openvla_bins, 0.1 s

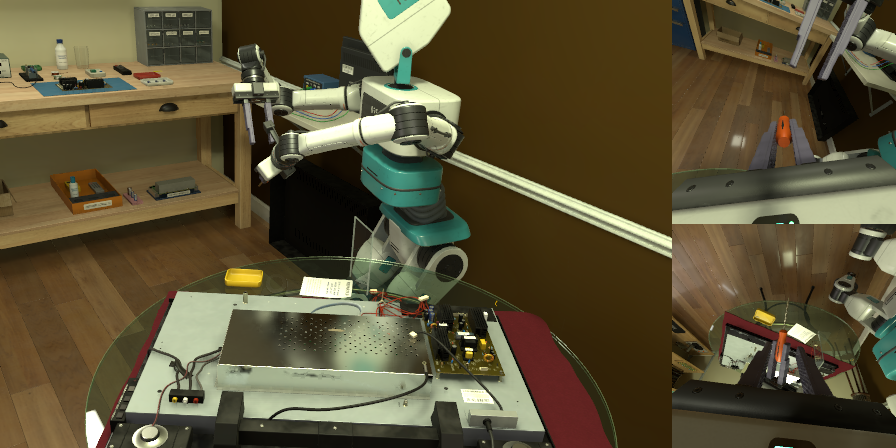R -216 -245 1817, 15 98 -14, 93 -9 35, 46. L -192 -138 1774, -32 19 93, 73 -57 37, 23. Base. Camera 888, 6 -91 -42

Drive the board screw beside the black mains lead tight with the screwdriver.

129 136 127 128 128 128 91 128 128 128 128 128 128 1 128 128 128
